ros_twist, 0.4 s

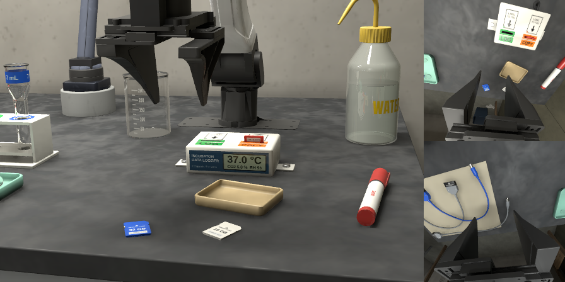R 398 -294 121, -1 -2 -100, 2 100 -2, 75. L 392 298 110, -5 -1 -100, 2 100 -2, 52. Camera 999 482 224, -94 -23 -26, -23 97 -3

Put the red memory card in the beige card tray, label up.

right_twist: {linear: {x: 0.000, y: 0.000, z: 0.000}, angular: {x: 0.00, y: 0.00, z: 0.00}}
right_gripper: {position: 0.075}
left_twist: {linear: {x: -0.113, y: 0.104, z: -0.010}, angular: {x: 0.00, y: 0.24, z: 0.07}}
left_gripper: {position: 0.030}
